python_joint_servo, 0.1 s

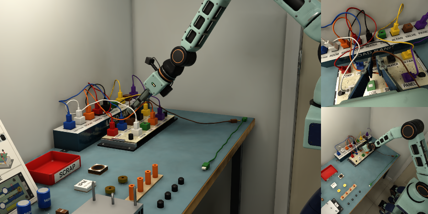R joints 17 45 11 105 3 -13 -16, 708 -76 86, 71 -3 -71, 0 -100 4, 13. Torso joints 378. Base. Camera 20 1166 479, 41 -87 -27, -91 -42 -1
arm.servo_j([0.289, 0.782, 0.188, 1.827, 0.048, -0.235, -0.279])
arm.gripper.move(0.013)
torso.move(0.378)
base.move(0.000, 0.000, 0.000)

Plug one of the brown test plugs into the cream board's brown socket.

arm.servo_j([0.292, 0.792, 0.189, 1.826, 0.044, -0.244, -0.279])
arm.gripper.move(0.000)
